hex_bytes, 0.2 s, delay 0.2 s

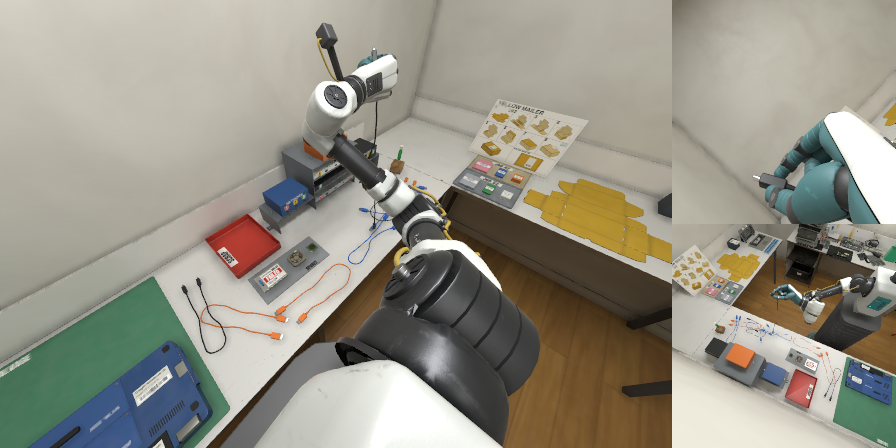R 90 135 628, 3 1 100, 98 -20 -2, 1, tips 17 36 124, 16 58 125, 7 46 62, -10 44 55, -22 42 51. Base. Head -50 48. Camera 748, 0 75 67, 100 0 0

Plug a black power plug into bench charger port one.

7CD71E8818317FF825FFF800800800800800800800800800800800800800800800800800800800800
